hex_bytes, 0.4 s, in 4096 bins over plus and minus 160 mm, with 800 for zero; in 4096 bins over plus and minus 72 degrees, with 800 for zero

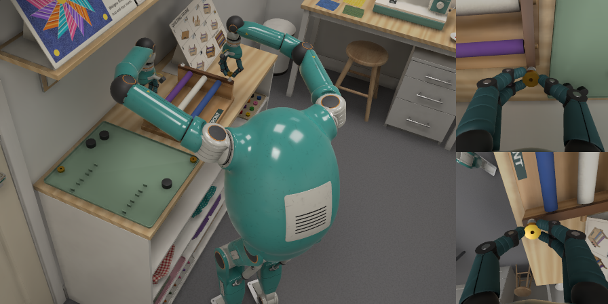R 113 1238 1757, 0 100 0, -84 0 54, 18, tips 0 -19 145, 12 15 146, -12 17 147. L -221 1240 1548, 0 100 0, -48 0 -88, 17, tips 0 18 145, 12 -17 147, -12 -16 146. Base. Camera 1403, 6 70 71, 100 -8 0

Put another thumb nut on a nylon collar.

7FA8008A4800800800F9C8008008008008008008008008007FE7FF89A800800800FB6800800800800800800800800800800800800
